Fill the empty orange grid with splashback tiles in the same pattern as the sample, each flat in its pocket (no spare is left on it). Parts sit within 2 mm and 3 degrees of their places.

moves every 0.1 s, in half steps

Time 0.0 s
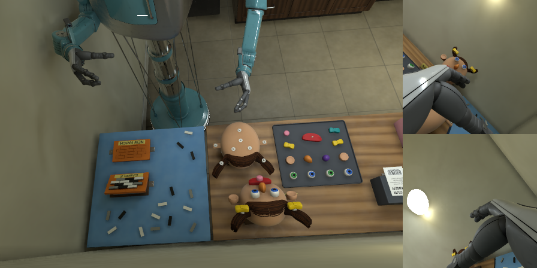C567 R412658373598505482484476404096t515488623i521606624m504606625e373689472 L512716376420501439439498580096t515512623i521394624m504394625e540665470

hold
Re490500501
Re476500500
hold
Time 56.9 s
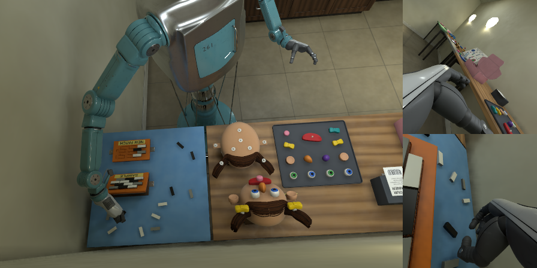C567 R394770268477592469576497435009t517530607i518564608m506543574e392701363 L610759451500501400400498500096t515512623i521394624m504394625e553707530

R499530487494486514500
R500516494497492508500
hold
hold
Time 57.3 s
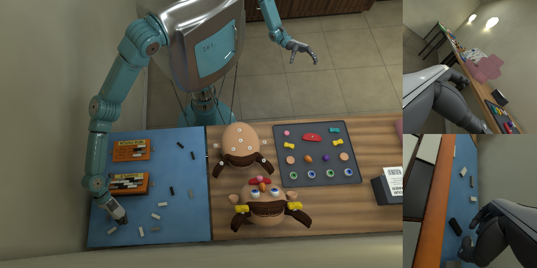C567 R394774266473590465580500440009t517530607i518564608m506543574e396703360 L610759451500501400400498500096t515512623i521394624m504394625e553707530

hold
R500510503500498500500
R504520504500494500500
R504524504
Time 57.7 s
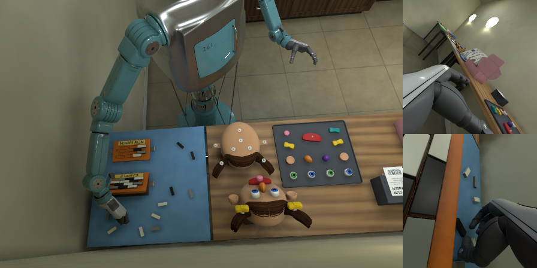C567 R394777267474590464582500442009t517530607i518564608m506543574e397704360 L610759452500500400400498500096t515512623i521394624m504394625e553707530

R504520502
R501516501
R501510501
hold
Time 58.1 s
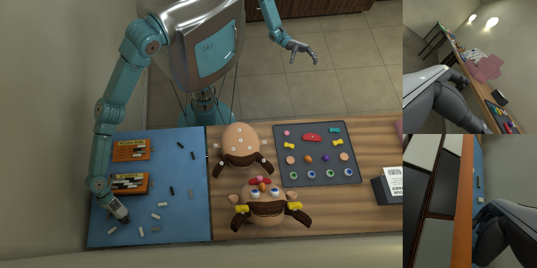C567 R394779267474590464582500442009t517530607i518564607m506543574e400705358 L610759452500500400400498500096t515512623i521394624m504394625e553707530

hold
hold
Rt500505500i500495501
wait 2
R497504500i500495500
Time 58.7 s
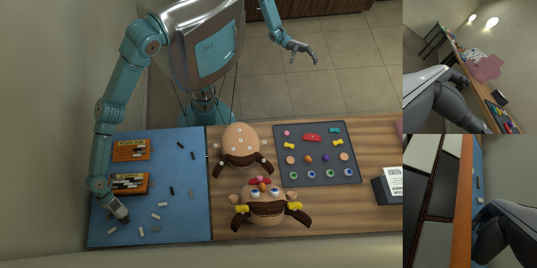C567 R395779267474590464582500442003t517534607i518560608m506543574e400705358 L610759452500500400400498500096t515512623i521394624m504394625e553707530

Ri501495500
Rt500498499i500498499
Rt501502498i501497498m500500498
R499504501t501505496i501495496m500500497
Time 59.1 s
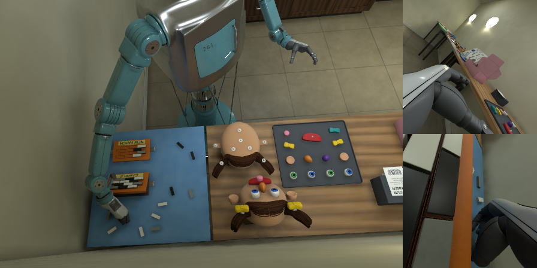C567 R394779267474590464582500442002t517533606i518558607m506543574e400705358 L610759452500500400400498500096t515512623i521394624m504394625e553707530

R499498501t501506497i501495498m500500497
R499492501t501507498i501494498m500500497
R499476501500504500500t500505498m500500497
R498458504499512501500t500503499i500497499m500500497
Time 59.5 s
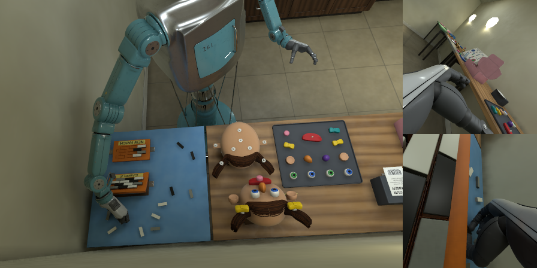C567 R394777267474590464581500441001t518534606i519557608m506544570e398704360 L610759451500501400400498500096t515512623i521394624m504394625e553707530

R501438516500518500500t500502499m500500497
R502420533500522500500m500500497e427462560
R507416553499524499500t500503498m500500497e434468576
R509424570499526499500t500504498i501496498e450486588
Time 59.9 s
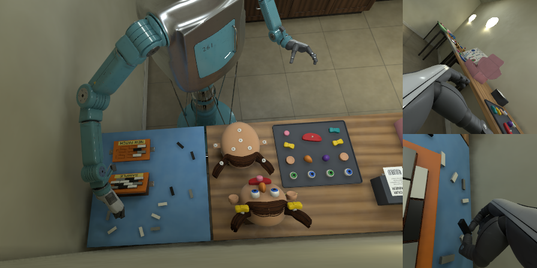C567 R394762274468589468572501430001t518534606i518558608m506544566e384697372 L610759451500500400400498500096t515512623i521394624m504394625e553707530

R505440584500528500500t500505498m500501498e471508596
R503458594500528500500t500505497i501495497m500501498
R502474601500528500500t500506497i501494497
R503488605500528500500
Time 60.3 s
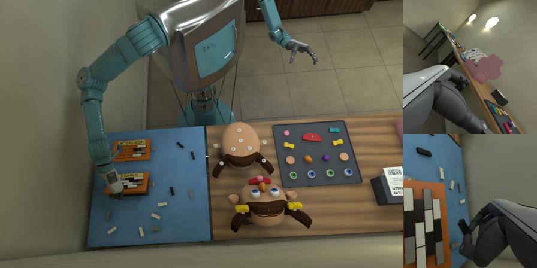C567 R395752293463589474557500418002t518534606i518558608m506545563e380701393 L610759452500501400400498500096t515512623i521394624m504394625e553707530

R504502606500528500500t501507497i502492496
R504512606500528500500
R504520604501526501500
R506526602501526501500
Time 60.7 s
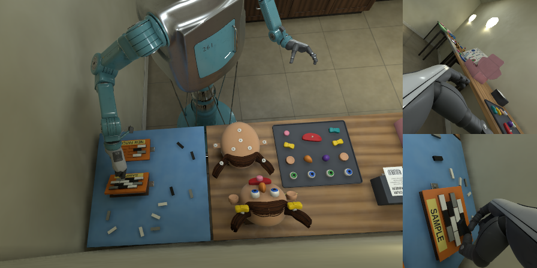C567 R396754315458589482540500408002t518534606i520557608m506545563e387708415 L610759452500501400400498500096t515512623i521394624m504394625e553707530

R506534599501526501500e558518598
R505540598499528501500t500505498i499495497e566512594
R505546590499526501500t500503499i499497498e573510585
R504550580501526501500m500500501e567506569
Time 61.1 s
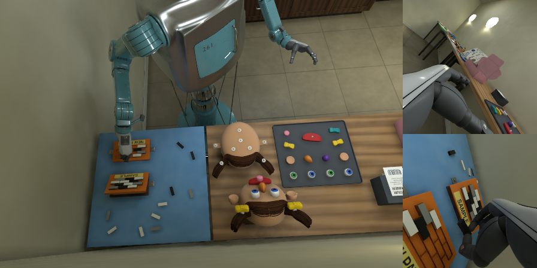C567 R397762336455588490521499402002t518534606i518557608m506545563e401711435 L610759452500501400400498500096t515512623i521394624m504394625e553707530

R504550564501524501500e548500545
R503550545500520500500e531500529
R501538528500514500500t500504498i501496498m500500501e515500514
R501522513e499498501
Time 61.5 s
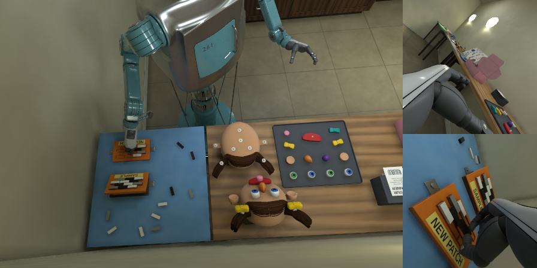C567 R397771347453588496507500400002t518534606i518557608m506545564e409711442 L610759451500500400400498500096t515512623i521394624m504394625e553707530

R500508503e492496497
hold
hold
hold
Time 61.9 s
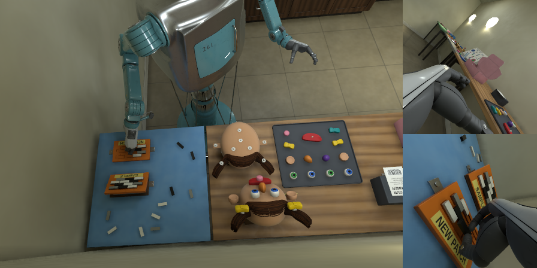C567 R397773347453588497506500400002t518534606i519557608m506545565e408710442 L610759451500500400400498500096t515512623i521394624m504394625e553707530

R499504499500498500500
R499508499499498499500e486494496
R500510500e483492496
R500508500e486494496
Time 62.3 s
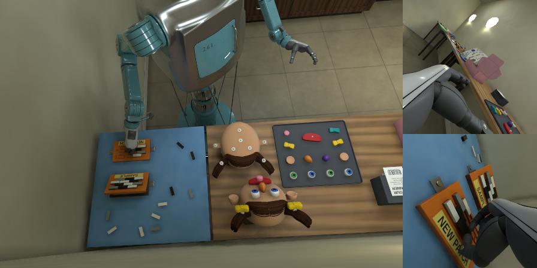C567 R397774347454589496507499400002t518534606i519557608m506545565e406709441 L610759451500500400400498500096t515512623i521394624m504394625e553707530

R500508500e493498498
R500506500
hold
R503502500
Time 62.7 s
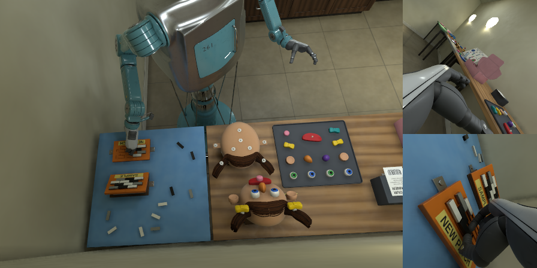C567 R397775347454588496507499400002t518534606i519557608m506545565e405709441 L610759452500500400400498500096t515512623i521394624m504394625e553707530

hold
R500502500t500502499i500497499
Rt500501500i500499500
Rt500499500i500501500
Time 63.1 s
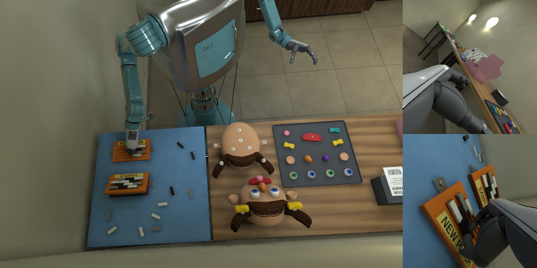C567 R397775347454589496507499400002t518534606i518558608m506545565e405710441 L610759452500500400400498500096t515512623i521394624m504394625e553707530

R500502500499500499500t500498500i500501500
Rt500497501i500502500
Rt500497500i500503499
Rt500496500i500505500m500500501
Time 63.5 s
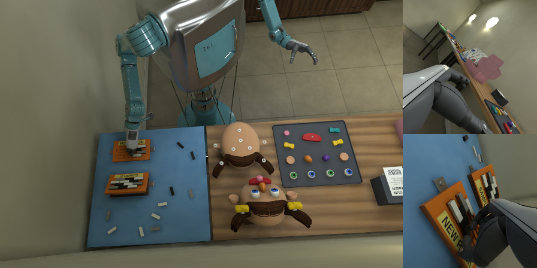C567 R397776347454589496507499400007t518530606i518561608m506545565e405709441 L610759452500500400400498500096t515512623i521394624m504394625e553707530

Rt500499500i499504500m500499505
Rm500500506
Rm500500506
R500498500i500501500m500500504
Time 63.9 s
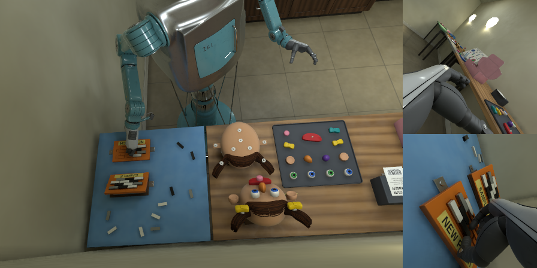C567 R397776347454589496507499400009t518530607i518563608m506544571e405709441 L610759452500500400400498500096t515512623i521394624m504394625e553707530

R500492500m500500502
R497484497i500501500m500500501
R484476485497506494500m500500501
R469472469495514488500
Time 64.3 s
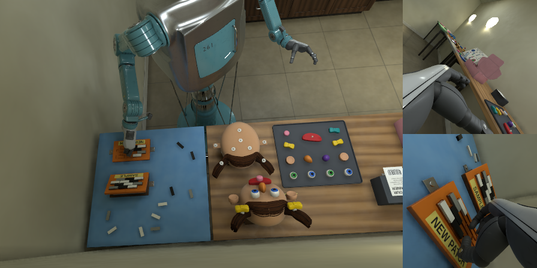C567 R395772345456590496504497400009t518530607i518564608m506544573e403708440 L610759452500500400400498500096t515512623i521394624m504394625e553707530

R456462448491522484500m500500501
R447450432490526482500
R448442423487526482500
R453442421487526482500
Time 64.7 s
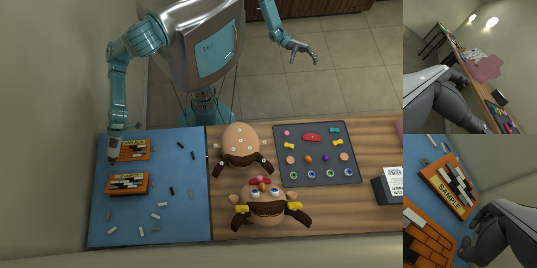C567 R385762331468595495486490402009t518530607i518565608m506544574e397710430 L610759451500500400400498500096t515512623i521394624m504394625e553707530

R461442420488526481500
R466442415488526481500e476512419
R477442411487526482500e484514413
R487446407487526482500e494516406
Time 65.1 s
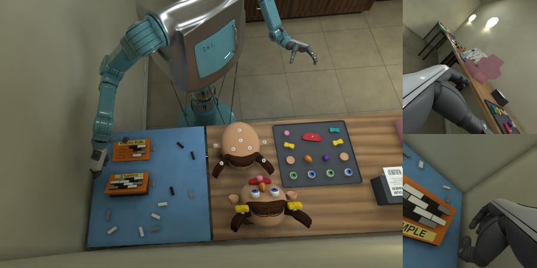C567 R380750312480598492466485407009t518530607i518565608m506544574e392713414 L610759451500500400400498500096t515512623i521394624m504394625e553707530

R495452405488526481500
R504456402488526481500
R518468400487526482500
R528480400487526482500
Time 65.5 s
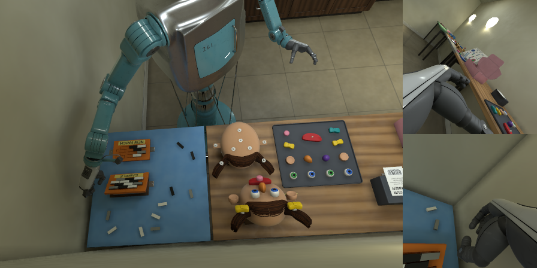C567 R382742292492599486446484417009t518530607i518565608m506544574e394716392 L610759451500500400400498500096t515512623i521394624m504394625e553707530

R542498403487526482500
R552514408487526482500
R558532418487526482500e559512428
R564544427487526482500e564512440
